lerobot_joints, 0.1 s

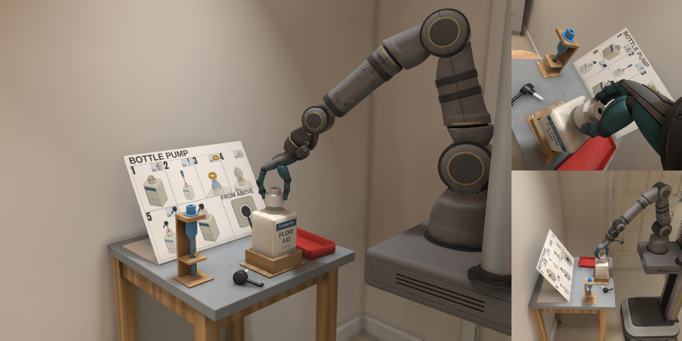R joints -15 6 4 125 -2 12 1, 458 149 984, 0 -1 -100, 94 33 0, 39, tips 11 12 104, 19 64 105, 3 64 105. Torso joints 571. Base. Camera -284 938 1263, 70 -69 -20, -70 -71 0
{"j1.pos": -15.3, "j2.pos": 5.9, "j3.pos": 3.6, "j4.pos": 124.7, "j5.pos": -1.5, "j6.pos": 12.4, "j7.pos": 0.6, "grip.pos": 49, "thumb_x.pos": 10.8, "thumb_y.pos": 12.1, "thumb_z.pos": 104.3, "index_x.pos": 18.6, "index_y.pos": 63.5, "index_z.pos": 105.3, "middle_x.pos": 3.5, "middle_y.pos": 64.0, "middle_z.pos": 105.2, "t1.pos": 571.2, "forward.pos": 0.0, "left.pos": 0.0, "turn_left.pos": 0.0}

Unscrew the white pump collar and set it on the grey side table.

{"j1.pos": 10.7, "j2.pos": 8.4, "j3.pos": 25.3, "j4.pos": 122.5, "j5.pos": 32.4, "j6.pos": 18.1, "j7.pos": -50.2, "grip.pos": 30, "thumb_x.pos": 13.6, "thumb_y.pos": 39.7, "thumb_z.pos": 97.5, "index_x.pos": 16.7, "index_y.pos": 45.0, "index_z.pos": 101.0, "middle_x.pos": 4.2, "middle_y.pos": 52.3, "middle_z.pos": 101.7, "t1.pos": 571.4, "forward.pos": 0.0, "left.pos": 0.0, "turn_left.pos": 0.0}
